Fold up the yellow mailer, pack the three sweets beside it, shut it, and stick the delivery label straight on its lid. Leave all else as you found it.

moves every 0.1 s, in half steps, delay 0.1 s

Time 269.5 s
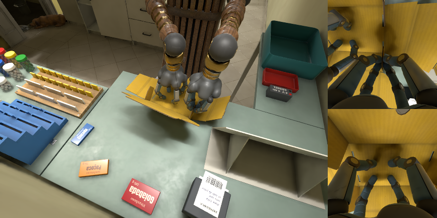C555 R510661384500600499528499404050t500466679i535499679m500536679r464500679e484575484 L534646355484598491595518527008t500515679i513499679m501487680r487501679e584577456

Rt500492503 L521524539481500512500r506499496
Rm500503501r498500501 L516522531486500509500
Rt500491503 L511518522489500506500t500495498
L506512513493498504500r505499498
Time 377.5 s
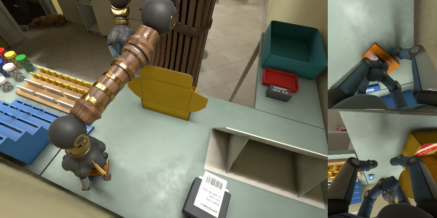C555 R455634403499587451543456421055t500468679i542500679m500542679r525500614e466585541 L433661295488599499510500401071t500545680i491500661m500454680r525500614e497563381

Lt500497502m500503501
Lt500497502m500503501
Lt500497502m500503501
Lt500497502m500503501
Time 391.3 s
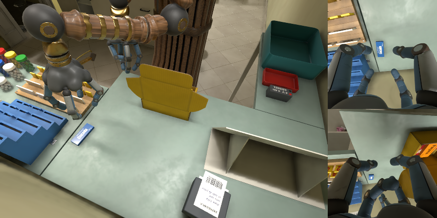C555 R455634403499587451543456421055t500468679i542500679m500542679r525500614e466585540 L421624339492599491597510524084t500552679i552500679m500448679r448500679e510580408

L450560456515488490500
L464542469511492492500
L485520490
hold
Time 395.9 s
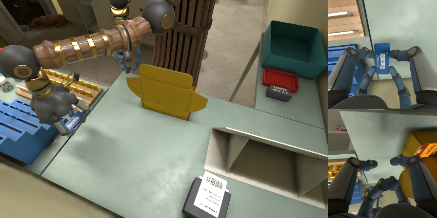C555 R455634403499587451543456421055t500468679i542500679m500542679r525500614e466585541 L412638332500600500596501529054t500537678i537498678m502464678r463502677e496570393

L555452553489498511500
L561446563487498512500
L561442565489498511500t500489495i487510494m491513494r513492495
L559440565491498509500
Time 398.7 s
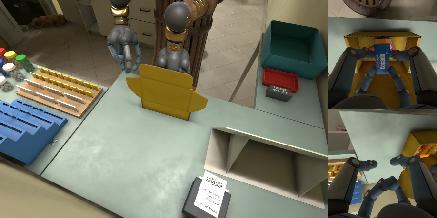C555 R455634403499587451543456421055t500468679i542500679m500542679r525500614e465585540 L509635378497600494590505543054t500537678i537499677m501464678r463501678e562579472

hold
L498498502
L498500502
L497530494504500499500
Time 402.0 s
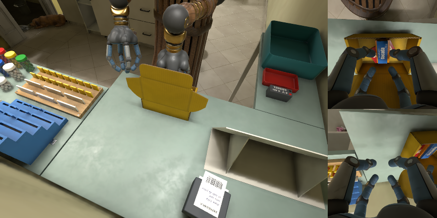C555 R455634403499587451543456421053t500464679i536500679m500536679r467500678e465585540 L509636379499600497590502543060t500539679i539500679m500460679r461500679e561580470

Lt500499500i498500500m500502500r501500500
Lt500496498i496500498m500506498r505500498
Lt500494498i493500497m500509497r508500497
Lt500501501i502500501m500499501r498500501
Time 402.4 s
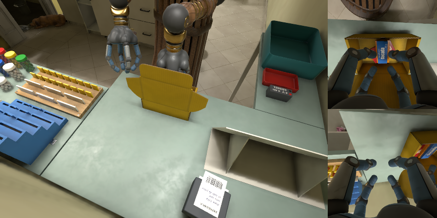C555 R455634403499587451543456421053t500464679i536500679m500536679r464500679e465585540 L509636379499600497590502543052t500536678i535500678m500464678r465500678e561580470

R498500502
Lt500504502
Li502500501
hold
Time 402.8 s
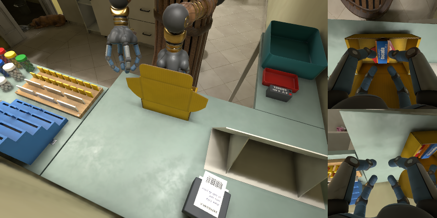C555 R454634403499587451543456421053t500464679i536500679m500536679r464500679e465585540 L509636379499600497590502543053t500536679i536500679m500464679r464500679e561580470

R500498502
R498498502 L498498502
R496498503 L496498503 B500500501
R495498505500502500500 L494498501500502500500 B499501503
R491500505 L490498501 B498501504
R489500505500502500500 L486498502500502500500 B498502505
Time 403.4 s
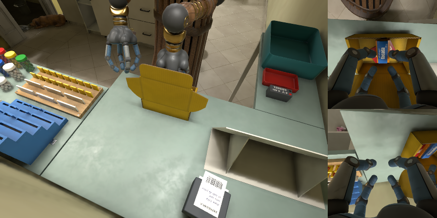C555 R454634403499587451543456421053t500464679i536500679m500536679r464500679e466585540 L508636379499600497590502543053t500536679i536500679m500464679r464500679e561580470

R487498508500502500500 L482500502500504500500 B498502507
R483498508500504500500 L478500501 B497502509
R479500508500504500500 L476500501500504502500 B496502510
R475500511500504500500 L474498503500504502500 B496503511
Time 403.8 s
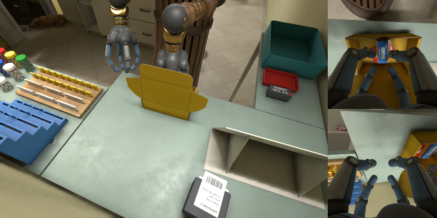C555 R454634403499587451543456421053t500464679i536500679m500536679r464500679e466585540 L508636379500600498590501543053t500536679i536500679m500464679r464500679e562581469

R473498511500506500500 L470498501500506500500 B496504512
R471498511500506502500 L466498501500506500500 B495504513
R469498511500506502500 L464498501500506500500 B495504514
R469498512498506500500 L462498501500506500500 B495504516
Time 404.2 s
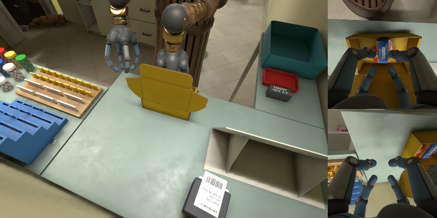C555 R454634403499587451543456421053t500464679i536500679m500536679r464500679e468585540 L508636379499600498591502542053t500536679i536500679m500464679r464500679e563582467

R465498514498508500500 L458498501500506500500 B494505517
R461500516500508500500 L456500502498506500500 B493505518
R461500517500508500500 L454498502498508502500 B493505518
R460498517500508500500 L452498501500508502500 B493505519
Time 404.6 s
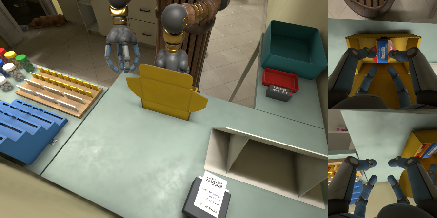C555 R454634403499587451542456421053t500464679i536500679m500536679r464500679e470584540 L508636379500600497590501543053t500536679i536500679m500464679r464500679e565584466

R456498516500508500500 L448498500500508500500 B493506520
R454500516500508502500 L446498500500510500500 B493506522
R454500515500510502500 L444500501500510500500 B492506522
R453498518500510500500 L444500502500508502500 B492506523
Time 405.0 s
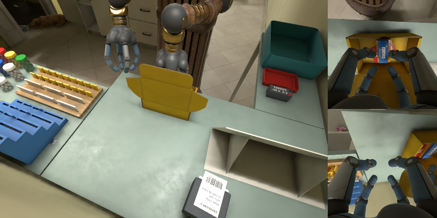C555 R453634403499587451543456421053t500464679i536500679m500536679r464500679e472584540 L508636379500600497591502542053t500536679i536500679m500464679r464500679e568585464

R451498521500510500500 L444498503500508502500 B492506523
R450498520500510500500 L442498502500510502500 B492506524
R448500517500510500500 L440498500500510500500 B491506524
R448500516500510500500 L439498501500510500500 B491507524
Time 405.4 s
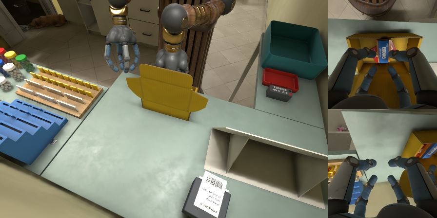C555 R453634403499587451542456421053t500464679i536500679m500536679r464500679e474583539 L508636379499600497591502542053t500536679i536500679m500464679r464500679e570586461

R447498519500510502500 L437498500500510502500 B491507524
R448498521500510502500 L437498499500510502500 B491507525
R450498520500510500500 L439500500500510500500 B491507525
R448500519500510500500 L438498503500510500500 B491507525
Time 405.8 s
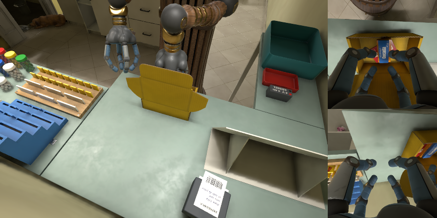C555 R453634403499587451542456421053t500464679i536500679m500536679r464500679e476583539 L507636379499600497591502542053t500536679i536500679m500464679r464500679e573587459

R447500520500510500500 L438498501500510502500 B491506524
R448500519500510500500 L438498502500510502500 B492506524
R450498519500510500500 L440498502500510502500 B492507524
R448498517499510502500 L440498501499510502500 B491507524
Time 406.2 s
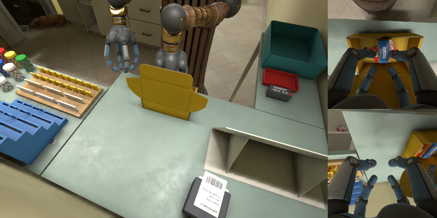C555 R453634403499587451542455421053t500464679i536500679m500536679r464500679e479582538 L507636379500600497591501542053t500536679i536500679m500464679r464500679e575587456

R451498519499510502500 L444500499499510502500 B491506524
R454498519500510500500 L446498500499510502500 B492506523
R454498519500510500500 L444498503500510500500 B492506523
R452500515500510500500 L447498501500508500500 B492506522
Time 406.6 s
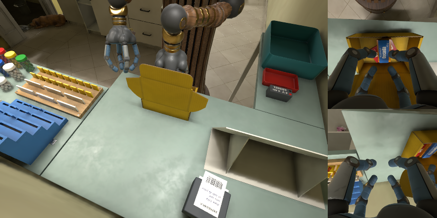C555 R453634403499587451542455421053t500464679i536500679m500536679r464500679e481582538 L507636379499600497591502542053t500536679i536500679m500464679r464500679e578586455

R456500516499508502500 L447498500499508502500 B493506521
R459498517501508503500 L451498500499508502500 B493506520
R461498517502508501500 L454498501502508501500 B493505519
R462498514500508500500 L456498501502508501500 B493505519
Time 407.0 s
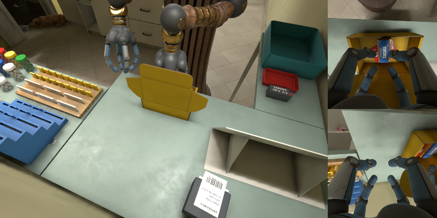C555 R453634403499587451542456421053t500464679i536500679m500536679r464500679e483581537 L507636378500600497591502542053t500536679i536500679m500464679r464500679e580585453

R463498514500508500500 L455498502499508502500 B494505518
R466498513500508500500 L460498502499506502500 B494505516
R470498512500506500500 L464498501499506502500 B495504515
R470500512499506502500 L467498500499506502500 B495504514
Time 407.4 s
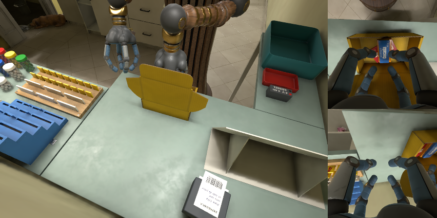C555 R453634403499587451542456421053t500464679i536500679m500536679r464500679e485581537 L507636379499600498591501542053t500536679i536500679m500464679r464500679e582583451

R472500511499506502500 L469500500500506500500 B495503513
R477498511500504500500 L470498501500504500500 B496503512
R479498509500504500500 L476498503499504502500 B496503511
R481498506 L478498502499504502500 B497503510
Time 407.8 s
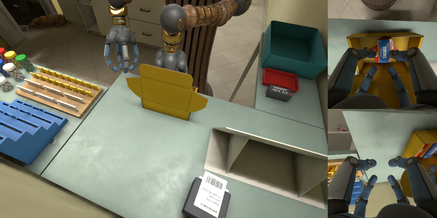C555 R453634403499587451542456421053t500464679i536500679m500536679r464500679e486581537 L507636378500600498591501542053t500536679i536500679m500464679r464500679e582581451

R485498506500504500500 L482498499500504500500 B497502508
R490498506 L487498499 B498502506
R490500506 L490498501500502500500 B498502505
R493498505 L492498502 B499501504
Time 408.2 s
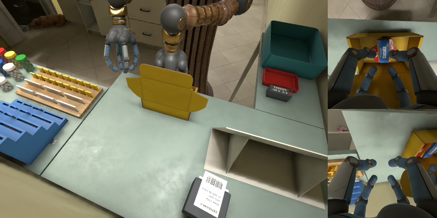C555 R453634403499587451542456421053t500464679i536500679m500536679r464500679e487581536 L507636378500600498591501542053t500536679i536500679m500464679r464500679e583580450

R498498503499502502500 B499500503
R499498502 L499498502
hold
hold
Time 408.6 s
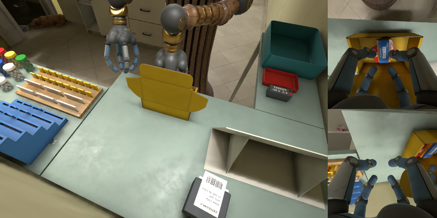C555 R453634403499587451542456421053t500464679i536500679m500536679r464500679e487581536 L507636379500600497591501542053t500536679i536500679m500464679r464500679e583580450

hold
hold
R503500502 L503500502
Re500486500 Le500486500
Re500474500 Le500474500
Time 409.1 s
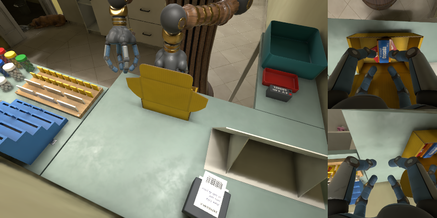C555 R453634403498587451542456421053t500464679i536500679m500536679r464500679e487581536 L507636379500600497591502542053t500536679i536500679m500464679r464500679e583580450

Re501468498 Le499468502
Re499468497 Le501468503
R501498503e499470497 Le500470500
Re499476497 L502498501e500476500
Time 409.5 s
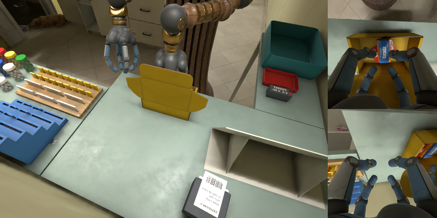C555 R453634403499587451542456421053t500464679i536500679m500536679r464500679e487575536 L507636379500600498591501542053t500536679i536500679m500464679r464500679e583574451

R502498501 Le500484500
hold
hold
hold
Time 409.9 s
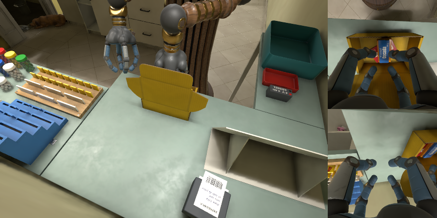C555 R453634403498587451542456421053t500464679i536500679m500536679r464500679e487571536 L507636378500600498591501542053t500536679i536500679m500464679r464500679e584570451

hold
E496500
E476500
E445500
E411500
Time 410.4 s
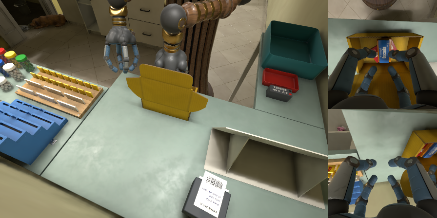C555 R453634403498587451542456421053t500464679i536500679m500536679r464500679e487571536 L507636378500600497591502542053t500536679i536500679m500464679r464500679e584570451

E388500
E380500
L502498502 E392500
E420500
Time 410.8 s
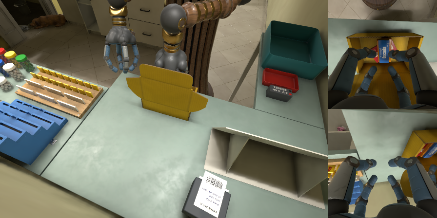C555 R453634403498587451542456421053t500464679i536500679m500536679r464500679e487571536 L507636378500600497591502542053t500536679i536500679m500464679r464500679e584570451

hold
hold
hold
hold
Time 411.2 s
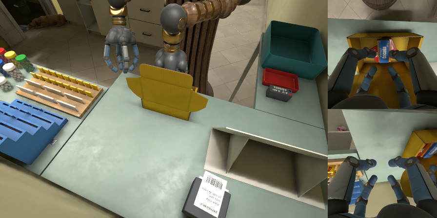C555 R453634403498587451542456421053t500464679i536500679m500536679r464500679e487571536 L507636379500600497591502542053t500536679i536500679m500464679r464500679e584570451

hold
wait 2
R502490489496478503500 L540482514496522509500
R499482476495458503500 L577466527491544518500
R500476471495450503500 L595462527490552520500
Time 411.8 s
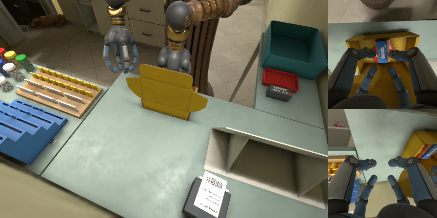C555 R452633401503586449551455427053t500464679i536500679m500536679r464500679e486571536 L512634380495600496595506532053t500536679i536500679m500463679r464500679e586572455

R500478471495450503500 L597464515490552520500
R498480470493450504500 L594470493490554520500
R497480466493450504500 L594474472491554518500
R497480466495448503500 L592478459491552518500
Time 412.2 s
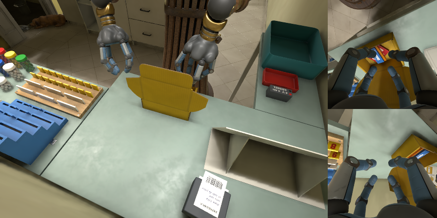C555 R452628394520584450575454453053t500464679i536500679m500536679r464500679e481574526 L531626381477597494597523491053t500536679i536500679m500463679r464500679e597577474

R497480468495450503500 L589480455492550520500
R498478470495450503500 L588480453490550520500
R498478470495450503500 L586478450490552518500
R500478469495450503500 L571480438490554518500
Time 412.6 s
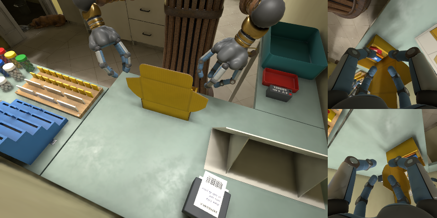C555 R452624387537582457588454487053t500464679i536500679m500536679r464500679e478577510 L550622371461592499582534454053t500536679i536500679m500463679r464500679e600577472

R499480467495450505500 L550482426490554520500
R497480466495450505500 L518484417491550518500
R497480466495450503500 L488488411493544516500
R496478468495450503500 L471490408491542516500
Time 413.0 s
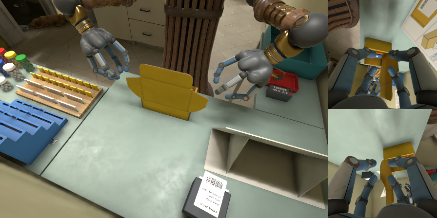C555 R452620380549582469587457523053t500464679i536500679m500536679r464500679e478576489 L557618354450586511552540425053t500536679i536500679m500463679r464500679e603573453

R498478472495454503500 L468490415491538514500
R501486484496470503500 L479492449493522507500
R502494498
L500498508498498500500
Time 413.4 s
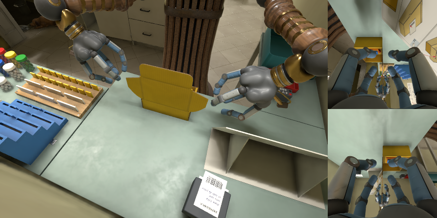C555 R452617374555582481578459548053t500464679i536500679m500536679r464500679e476573471 L551617339446582520530541414053t500536679i536500679m500463679r464500679e602563430

hold
hold
hold
R502502498 L502502498
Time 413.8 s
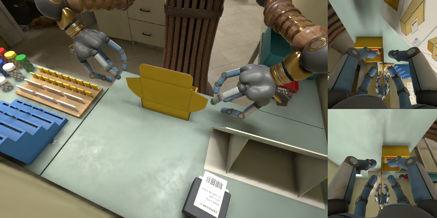C555 R452616375554582481578459548053t500464679i536500679m500536679r464500679e476573471 L551617340446582519531540414053t500536679i536500679m500463679r464500679e602564431

R504502497 L502502498
L502500502
hold
hold
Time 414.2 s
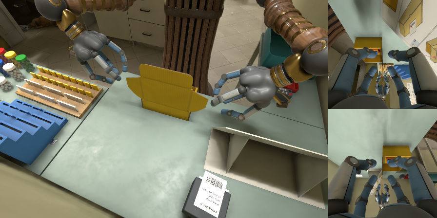C555 R452617374554582481578459547053t500464679i536500679m500536679r464500679e476573471 L552617340446582519531540414053t500536679i536500679m500463679r464500679e602563430

hold
R525508491t500505500i496500500m500496500r504500500 L473508510t500496500i496500500m500505500r504500500
R549518482500500502500t500511500i490500500m500491500r509500500 L446518515t500490500i490500500m500510500r510500500
R559520480t500513500i488500500m500488500r512500500 L439520521t500488500i488500500m500513500r513500500
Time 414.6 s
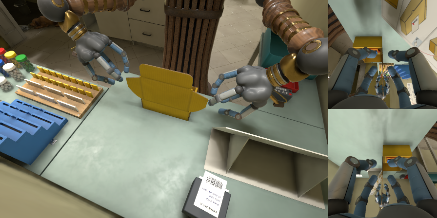C555 R456618373554582481578459548049t500466679i535500679m500535679r466500679e477573471 L548618341446582519531541414050t500534679i535500679m500465679r465500679e602564431

R554516483t500506500i488500500m500488500r512500500 L447514521t500489500i488500500m500512500r512500500
R544510487t500506500i494500500m500494500r506500500 L457510517t500493497i490500496m500511495r510500496
R531504494t500502499i498500499m500498499r501500499 L472506512t500498499i498500499m500503499r503500499
R518502498t500507498i494500497m500495497r505500497 L486502509t500496498i495500497m500506497r506500497
